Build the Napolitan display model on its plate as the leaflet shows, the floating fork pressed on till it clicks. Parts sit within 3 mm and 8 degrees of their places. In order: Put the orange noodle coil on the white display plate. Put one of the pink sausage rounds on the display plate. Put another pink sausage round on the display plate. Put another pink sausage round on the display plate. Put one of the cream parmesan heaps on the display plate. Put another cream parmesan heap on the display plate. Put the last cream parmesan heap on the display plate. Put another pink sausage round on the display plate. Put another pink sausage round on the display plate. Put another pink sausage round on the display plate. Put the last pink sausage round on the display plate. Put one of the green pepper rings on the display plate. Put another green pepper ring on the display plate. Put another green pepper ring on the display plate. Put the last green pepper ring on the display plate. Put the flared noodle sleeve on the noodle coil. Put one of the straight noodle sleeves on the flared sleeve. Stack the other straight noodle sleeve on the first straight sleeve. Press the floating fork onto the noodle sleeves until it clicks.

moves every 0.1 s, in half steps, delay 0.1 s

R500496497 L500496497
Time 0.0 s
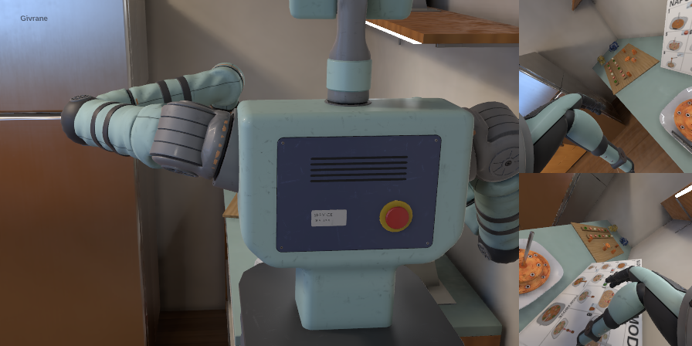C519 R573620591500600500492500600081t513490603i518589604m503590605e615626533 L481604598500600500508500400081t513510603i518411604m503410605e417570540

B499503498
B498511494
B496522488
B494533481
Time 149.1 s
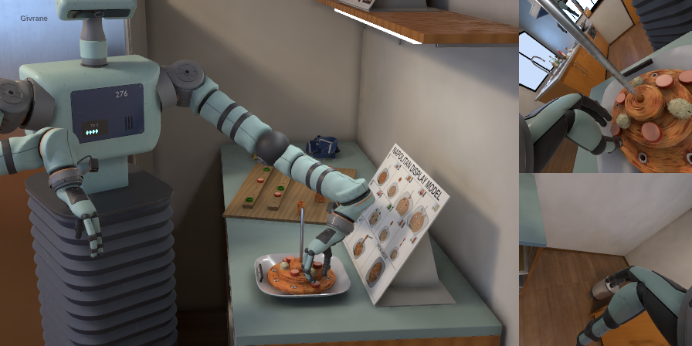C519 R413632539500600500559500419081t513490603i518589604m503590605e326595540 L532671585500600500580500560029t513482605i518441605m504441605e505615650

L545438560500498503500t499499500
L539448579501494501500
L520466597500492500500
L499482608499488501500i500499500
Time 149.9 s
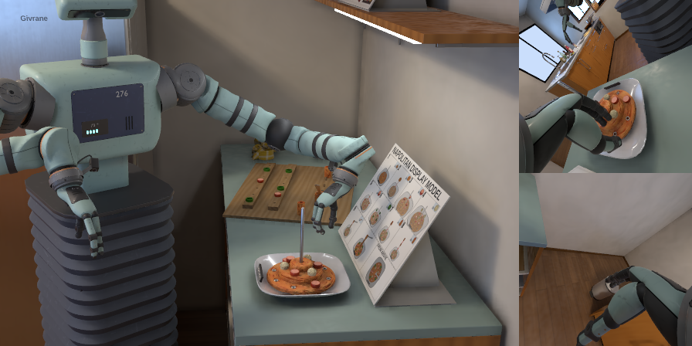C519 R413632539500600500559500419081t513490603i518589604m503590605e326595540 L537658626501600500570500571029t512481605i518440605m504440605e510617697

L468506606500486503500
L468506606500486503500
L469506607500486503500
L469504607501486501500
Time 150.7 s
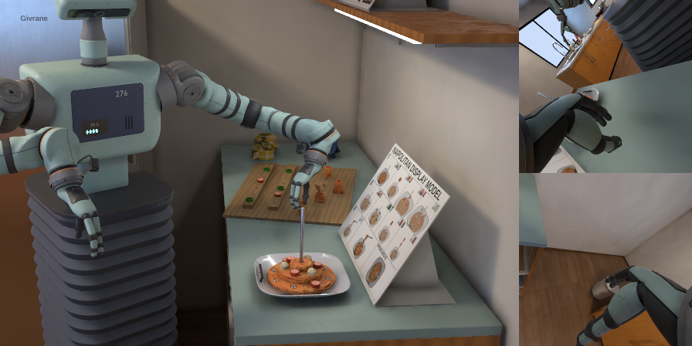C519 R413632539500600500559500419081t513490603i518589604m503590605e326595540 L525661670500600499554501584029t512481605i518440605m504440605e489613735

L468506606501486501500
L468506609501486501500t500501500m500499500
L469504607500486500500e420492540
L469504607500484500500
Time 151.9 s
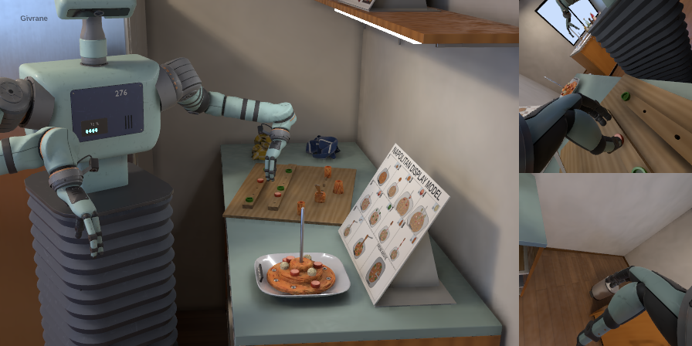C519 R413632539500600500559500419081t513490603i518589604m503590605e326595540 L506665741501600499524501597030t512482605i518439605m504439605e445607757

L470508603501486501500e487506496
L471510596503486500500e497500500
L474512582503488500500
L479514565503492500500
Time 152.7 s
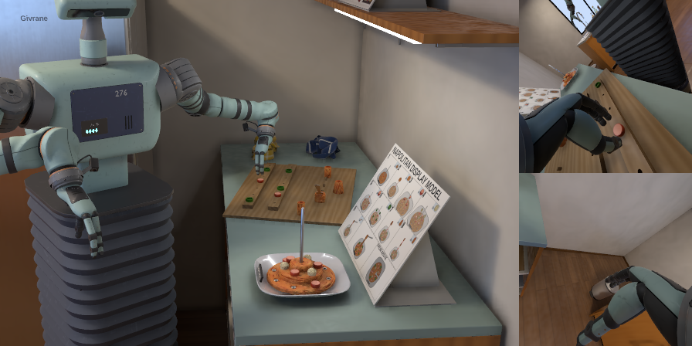C519 R413632540500600500559500419081t513490603i518589604m503590605e327595540 L498670771500600499510501599030t512482605i518439605m504439605e446608756

hold
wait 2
L499498499
L500498497
hold
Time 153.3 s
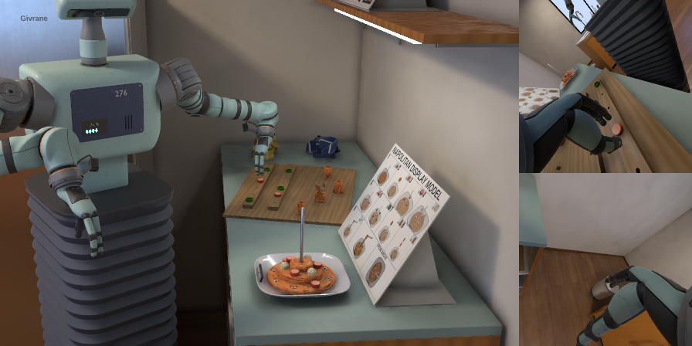C519 R413632539500600500559500419081t513490603i518589604m503590605e327595540 L498671771500600500510500599030t512482605i518439605m504439605e446608756

hold
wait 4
L498506493
L500516489i500501500
L500520489
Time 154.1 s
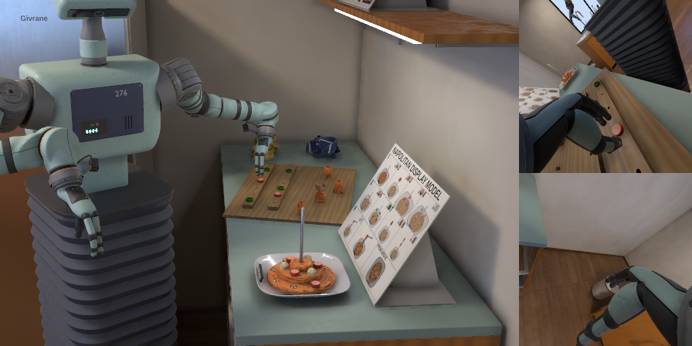C519 R413632539500600500559500419081t513490603i518589604m503590605e327595540 L498672771500600500510500599030t512482605i518439605m504439605e446609756

L498522490t500498500m500501500
L500516494t500499500i500501500
L500510497
L500504500
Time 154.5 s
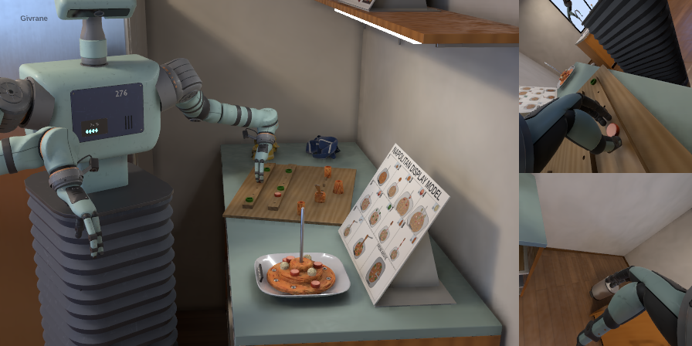C519 R413632539500600500559500419081t513490603i518589604m503590605e327595540 L498677769500600500510500599029t512481605i518440605m504440605e446612754

hold
hold
Lt500497500i500503500m500503500
L499498499t500495500i500505500m500505500
Li500505500m500505500
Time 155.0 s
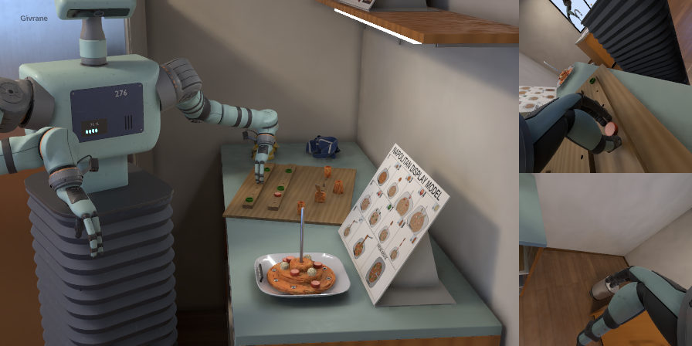C519 R413632539500600500559500419081t513490603i518589604m503590605e327595540 L498677769500600500510500599027t512480605i518441605m504441605e446613754

Lt500495500i500506500m500505500
Lt500495500i500506500m500505500
Lt500497500i500506500m500505500
Lt500497499i500502499m500501499
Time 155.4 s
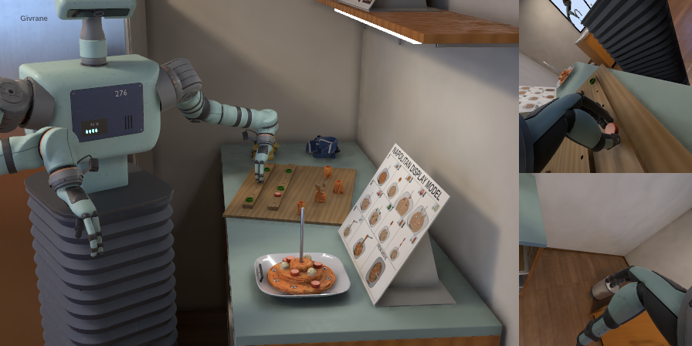C519 R413632539500600500559500419081t513490603i518589604m503590605e327595540 L498677769500600500510500599017t512477605i518447606m504447606e446613754

Lt501493498i499504498m500501499
L500498500i499503498
L500488500t501492498i499504499m500502499
L500476497m500503499
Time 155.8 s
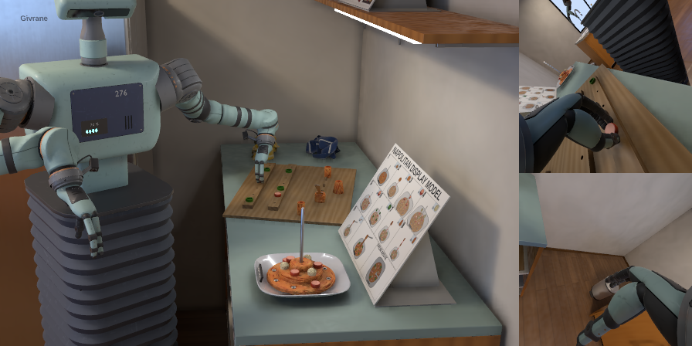C519 R413632539500600500559500419081t513490603i518589604m503590605e327595540 L498677769500600500510500599017t513476605i518447605m504447605e446613754

L504464487t500494499
L510456471i500505499
L520458443500498500500
L530466417m500502500
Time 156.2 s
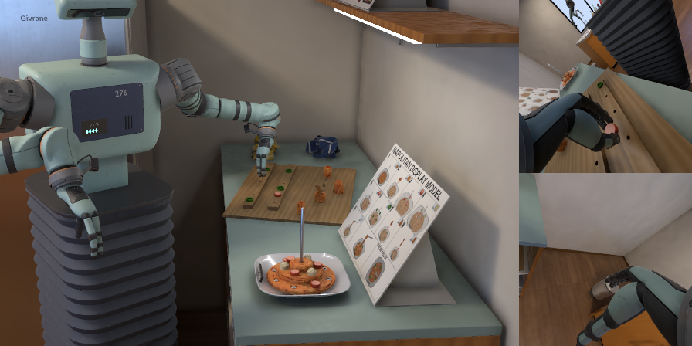C519 R413632540500600500559500419081t513490603i518589604m503590605e327595540 L500670764500600500510500600017t512477605i517447606m503447605e443609756

L536476405499498499500e496510496
L537482401e507518493
L537488401497498500500t501493498m500502499e514518491
L538490399497496500500e522520491
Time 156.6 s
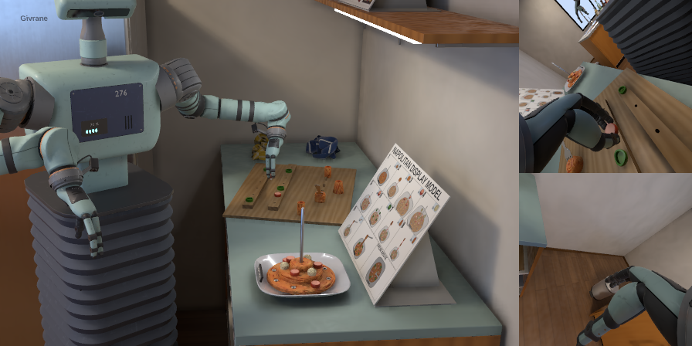C519 R413632539500600500559500419081t513490603i518589604m503590605e327595540 L508665740500600501508499600017t512477605i518448606m503447606e443611755

L538490399e529520489
L537492401499498499500e533522487
L534492398500496500500e538520486
L530492397e539522484
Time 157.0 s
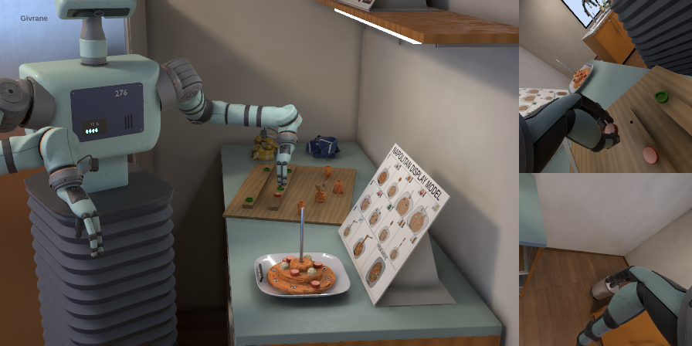C519 R413632539500600500559500419081t513490603i518589604m503590605e327595540 L516664721500600501506499600016t512476605i518447606m503447606e448614753

L524490397499496499500
L518490394499494499500
L511490393499494499500
L507490395499492499500
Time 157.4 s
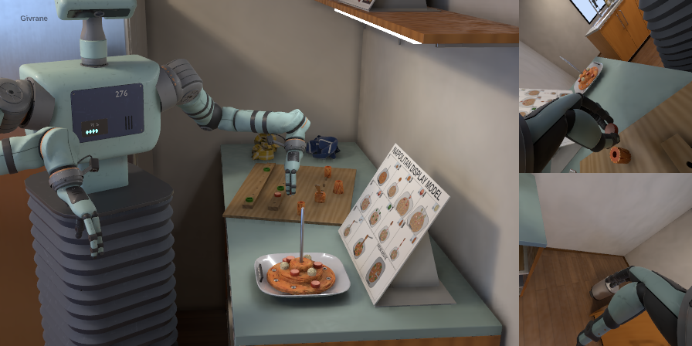C519 R413632539500600500559500419081t513490603i518589604m503590605e327595540 L520662698500600501503499600016t512476604i518447606m503447606e456618749

L501490395497492500500e536528470
L495490393497492500500e535532465
L488490391499490499500
L483490395499490499500
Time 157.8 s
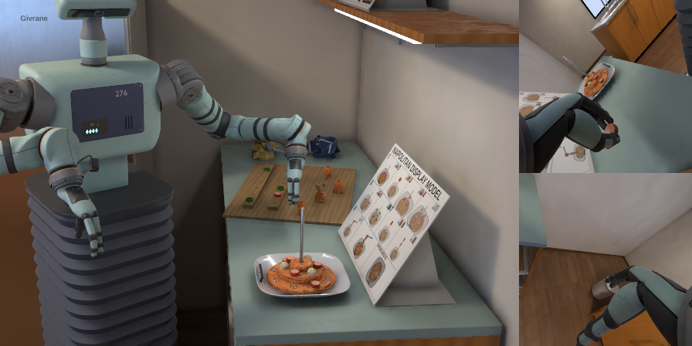C519 R413632539500600500559500419081t513490603i518589604m503590605e327595540 L520661674499600501496499600016t512476604i518447606m503447606e465623743

L477490398499488499500
L472490398499488499500e535530453
L469490398499488499500e534534445
L469490398499488499500e536534438
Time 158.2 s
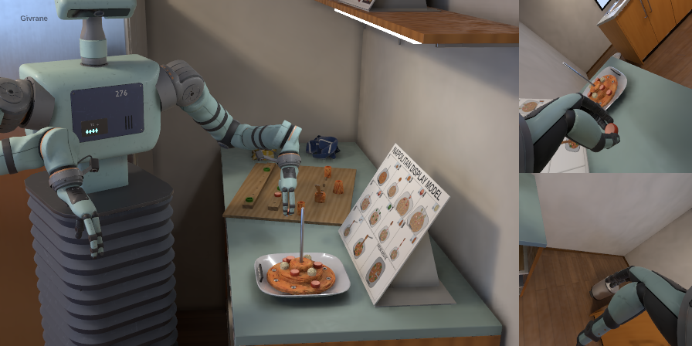C519 R413632539500600500559500419081t513490603i518589604m503590605e327595540 L514659648500600501486499599016t512476604i518447606m503447606e475630731

L469490398497488500500e537534431
L469490398497488500500e535534421
L470492399499488499500e532534412
L473496399499490499500t500494499e524532406
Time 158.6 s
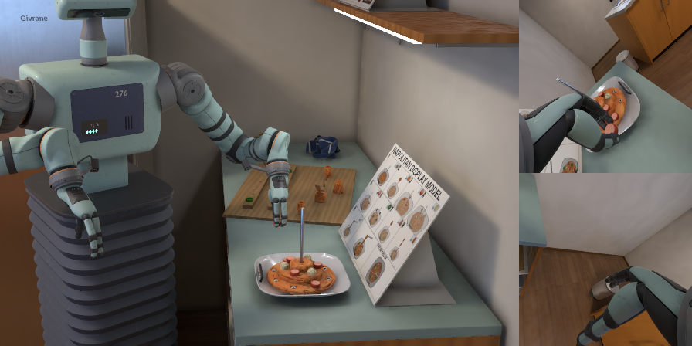C519 R413632539500600500559500419081t513490603i518589604m503590605e327595540 L508658628500600500478500598016t512476604i518447606m503447606e481636719

L479500396500490500500e517530399
L486506397500490500500
R499498501 L499518404
L511528415499498499500
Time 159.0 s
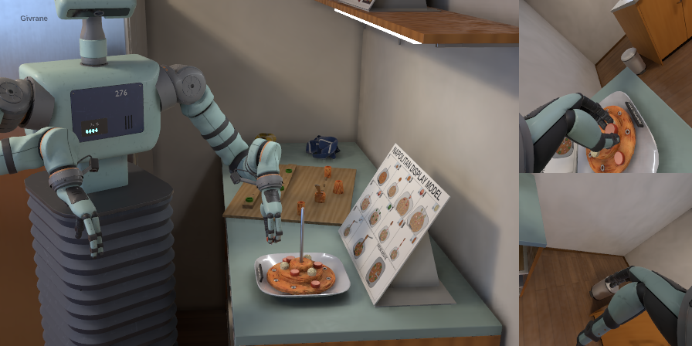C519 R413632539500600500559500419081t513490603i518589604m503590605e327595540 L504661603500600501471499596016t512477605i518447606m503447605e486643692

L514534434
L512536454
L509530476
L504522493
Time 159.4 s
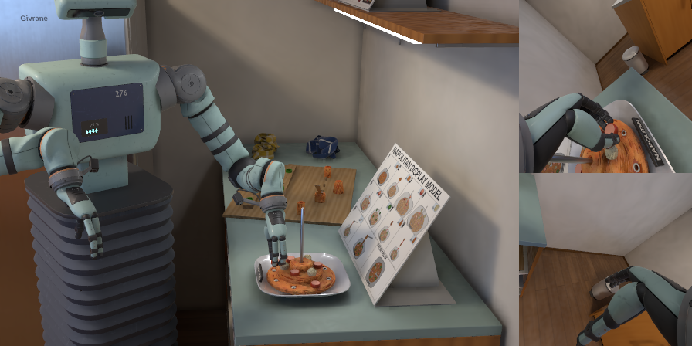C519 R413632539500600500559500419081t513490603i518589604m503590605e326595540 L507668592500600501470499596017t512477605i518448606m503447605e486644683

L501512501
hold
hold
L500498500
hold
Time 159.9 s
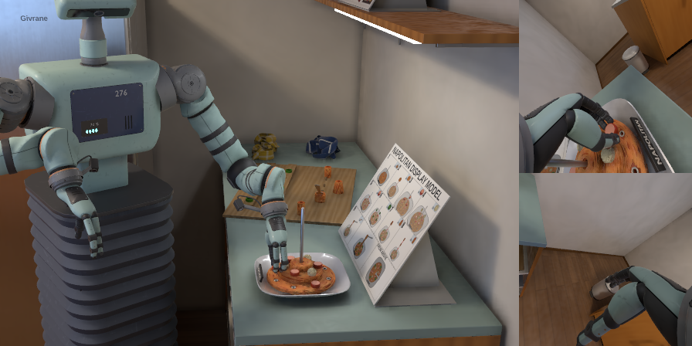C519 R413632539500600500559500419081t513490603i518589604m503590605e326595540 L507670591500600500471500596017t512477605i518448606m503447605e485644683

hold
hold
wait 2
L499506501
L499514499
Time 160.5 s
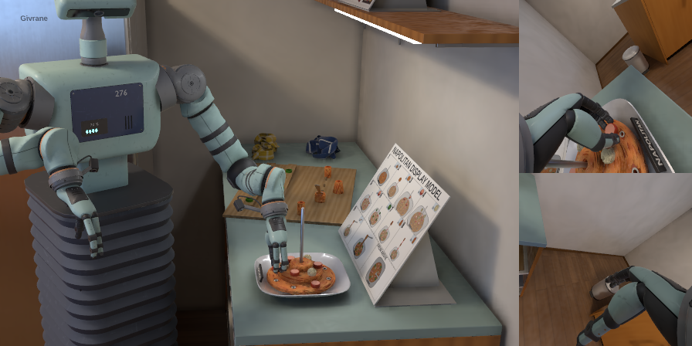C519 R413632539500600500559500419081t513490603i518589604m503590605e326595540 L507670591500600500471500596017t512477605i518448606m503447605e485644683

L499514499
L499510501497500500500
L499508501
L499508501500500500500
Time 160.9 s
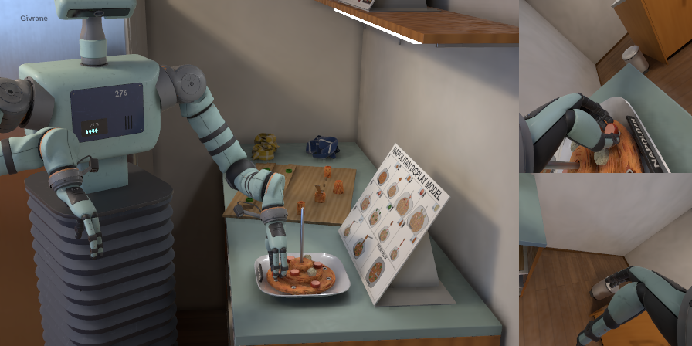C519 R413632539500600500559500419081t513490603i518589604m503590605e326595540 L507674591500600499471501596017t512477605i518448606m503447605e484645683

hold
hold
hold
L499502501
L499508501t500496499i500503499
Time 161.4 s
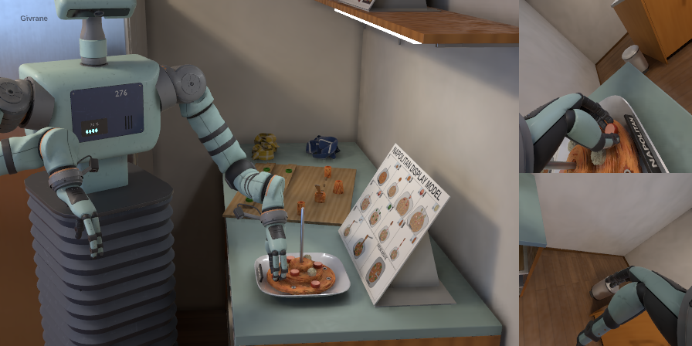C519 R413632539500600500559500419081t513490603i518589604m503590605e326595540 L507675591500600500471500596017t512477605i518448606m503447605e484645683

Lt500499500i500501500m500501500
Lt500501500i500499500m500499500
Lt500501500i500498500m500498500
Lt500502500i500498500m500497500
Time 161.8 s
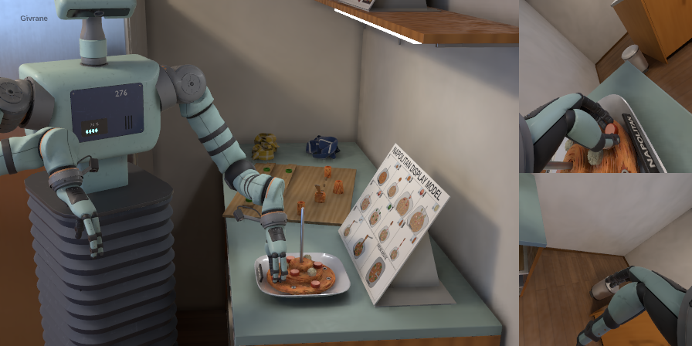C519 R413632539500600500559500419081t513490603i518589604m503590605e326595540 L507677591500600500471500596019t512478605i518447606m503447606e483645683

Lt500502500i500497500m500497500
Lt500505500i500494500m500494500
Lt501503500m500496500
hold
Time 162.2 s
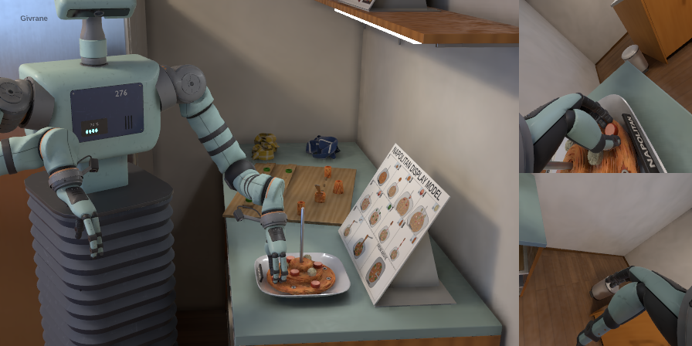C519 R413632539500600500559500419081t513490603i518589604m503590605e326595540 L507677591500600500471500596024t512480605i518444606m503443606e483645683

Lt501500500
hold
hold
L500494503i500501500
L500480503
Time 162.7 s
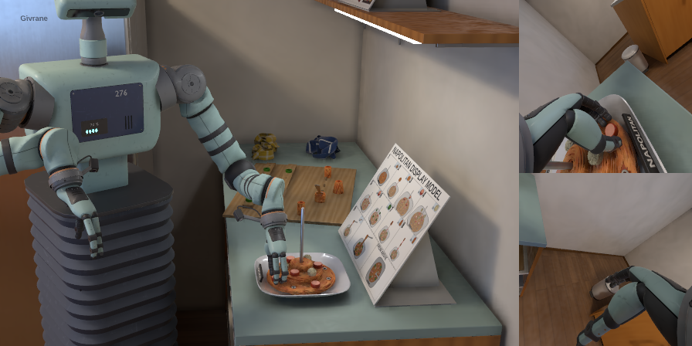C519 R413632539500600500559500419081t513490603i518589604m503590605e326595540 L507676591500600500471500596029t513482605i518440606m503441606e483645683

L499464507
L500444527
L502432551500502500500e513492533
L500446576
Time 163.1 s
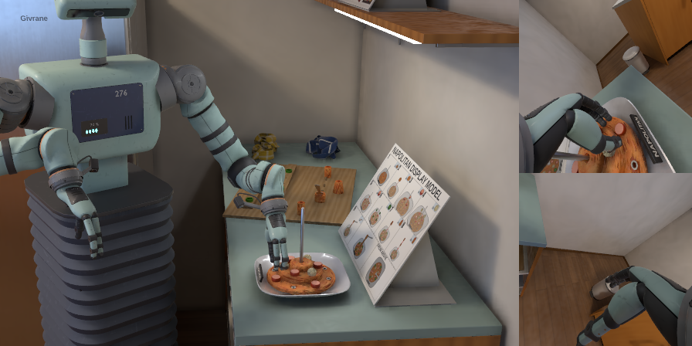C519 R413632539500600500559500419081t513490603i518589604m503590605e326595540 L507667594500600500471501596028t513482605i518441606m503441606e485644685

L501466599500502500500i500499500
L502482608501504501500
L502494610501504501500
L502502610501504501500e466476602
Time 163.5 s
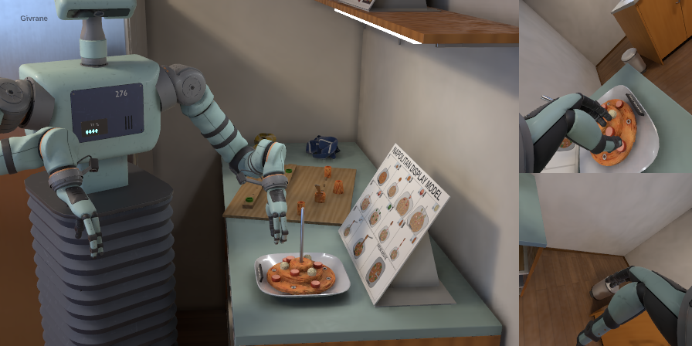C519 R413632539500600500559500419081t513490603i518589604m503590605e326595540 L508661616500600499473501596029t513482605i518440606m503440606e486641703

L502504610m500499500e459474598
L502504610501502501500e453468595
L502504610500504500500e447462590
L502504610501504499500e441458585
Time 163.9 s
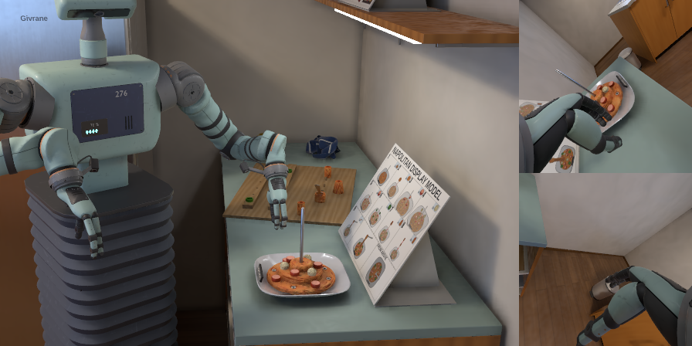C519 R413632539500600500559500419081t513490603i518589604m503590605e326595540 L509662640500600499475501597029t513482605i518440606m503440606e477635725

L500504612e438458573
L502504610501502501500e436458564
L500504609501504501500e436458555
L502504610e437458548
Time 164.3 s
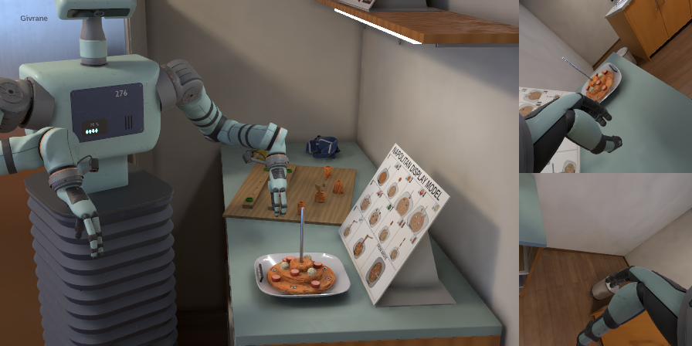C519 R413632539500600500559500419081t513490603i518589604m503590605e327595540 L509663664500600499478501597029t513482605i518440606m503440606e463626742

L502504610501502501500e439462539
L500504609500504500500
L502504610501504499500
L502504610
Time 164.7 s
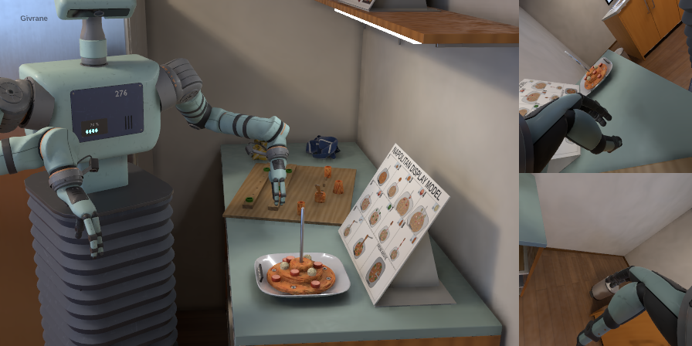C519 R413632539500600500559500419081t513490603i518589604m503590605e327595540 L510664688500600499481501598029t513482605i518440606m503440606e449617751

L502504608501502501500t500501500
L502504608501504501500e476478511
L502504608e480486506
L502506605503502500500
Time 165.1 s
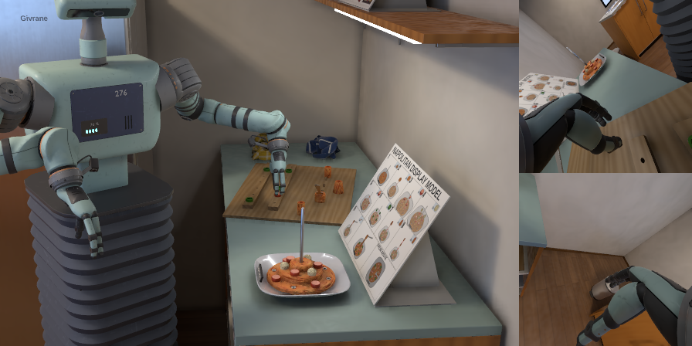C519 R413632539500600500559500419081t513490603i518589604m503590605e327595540 L511666715500600499483501599030t513482605i518440606m503440606e440611755

L500510598503502500500
L501512582501502501500
L501514564501502501500
L500514541503502500500
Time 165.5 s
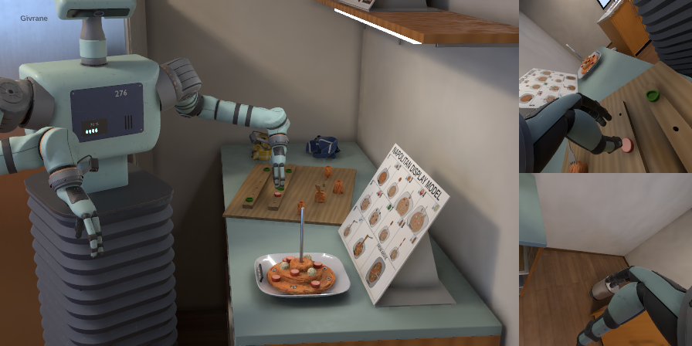C519 R413632539500600500559500419081t513490603i518589604m503590605e327595540 L511668732500600499484501599030t513482605i518440606m503440606e440609756

L499512521
L499508510
hold
L499498499500500500500
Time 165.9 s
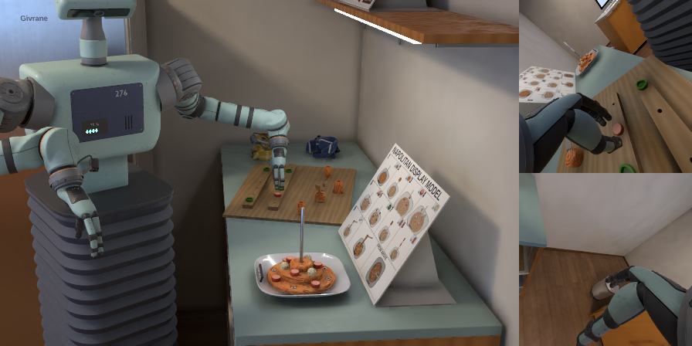C519 R413632539500600500559500419081t513490603i518589604m503590605e327595540 L511671737500600500485500599030t513482605i518440606m503440606e441610755

L499496499
hold
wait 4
L501506493
L502516489t500499500
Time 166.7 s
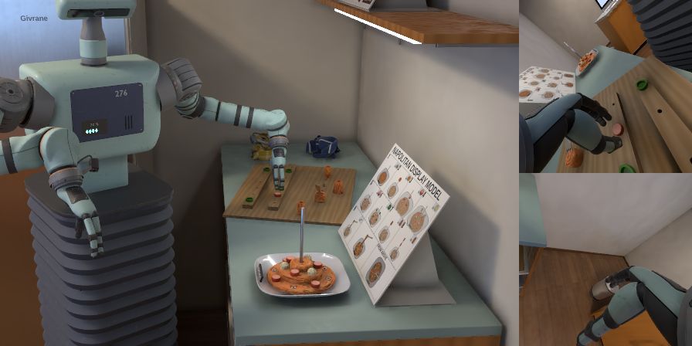C519 R413632539500600500559500419081t513490603i518589604m503590605e327595540 L511671737500600500485500599030t513482605i518440606m503440606e441610755

L501522490
L501522493i500501500m500501500
L500518494
L500512497
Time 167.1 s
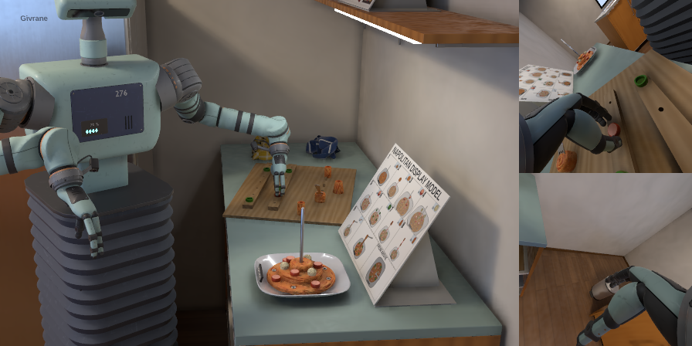C519 R413632539500600500559500419081t513490603i518589604m503590605e327595540 L512676735500600500485500599029t513482605i518440606m503440606e442613754

hold
hold
Lt500496500i500505500m500504500
Lt500494500i500507500m500506500
Lt500494500
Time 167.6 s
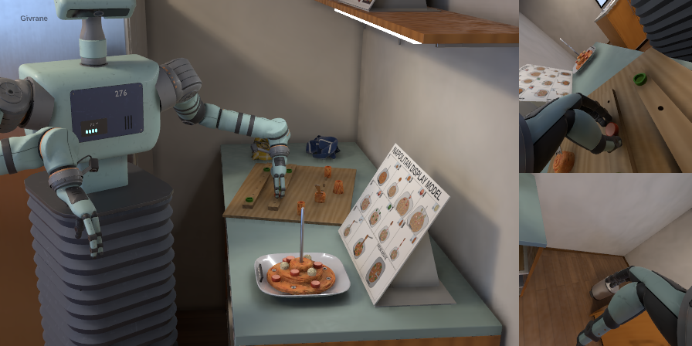C519 R413632539500600500559500419081t513490603i518589604m503590605e327595540 L512677734500600500485500599026t513480605i518442606m503442606e442614753

L499500501t500494499i500508499m500506499
Lt500499499i500508499m500506499
Li500503499
Lt500494499i499504499m501500500
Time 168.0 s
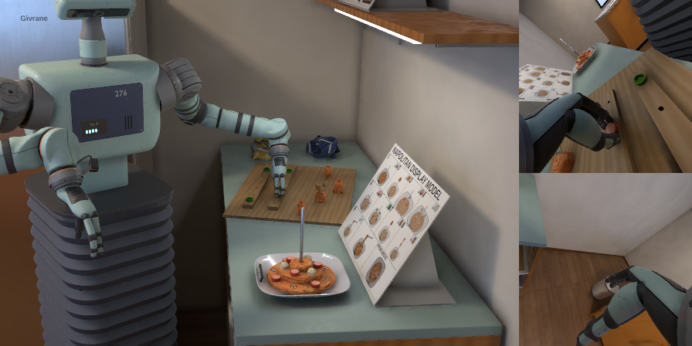C519 R413632539500600500559500419081t513490603i518589604m503590605e327595540 L512677734500600500485500599017t513477605i518447606m503448605e442614753

Lt501492499i499504499
L499498501
L499488501i500504499m500501499
L500476497
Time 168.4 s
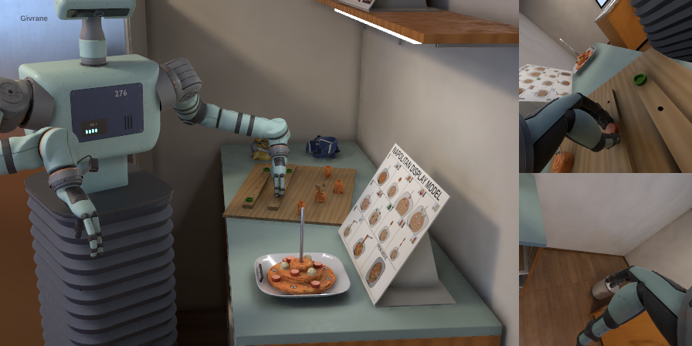C519 R413632539500600500559500419081t513490603i518589604m503590605e327595540 L512677734500600500485500599017t513477605i518447606m504447606e442614753

L502464486t500495499
L506456467500498500500
L512460437500494500500
L517468410500492500500
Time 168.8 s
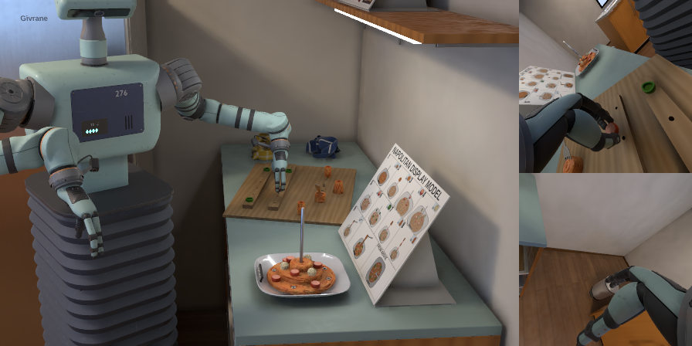C519 R413632539500600500559500419081t513490603i518589604m503590605e327595540 L513670729500600500484500599017t513477605i518447606m503447605e442610755

L521478397500494500500e522514493
L522486393499494499500
L522492393497492500500t501494499
L521492394497492500500
